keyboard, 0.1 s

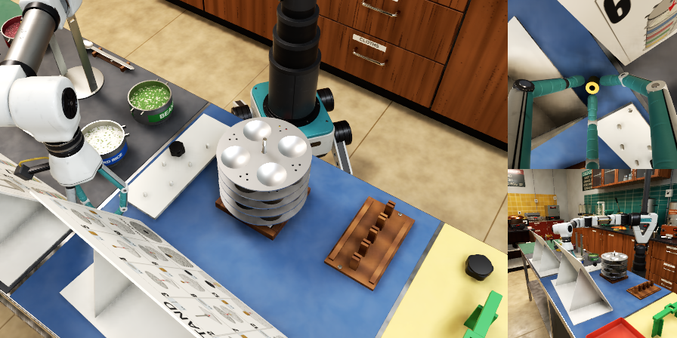R -285 855 541, 8 99 -9, 23 7 97, 26, tips 0 -20 199, 17 10 198, -16 10 199. Base. Camera 879, 0 79 62, 100 0 0

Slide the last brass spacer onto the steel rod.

> z4 thumb 0 -3 1 index 3 2 1 middle -3 2 1
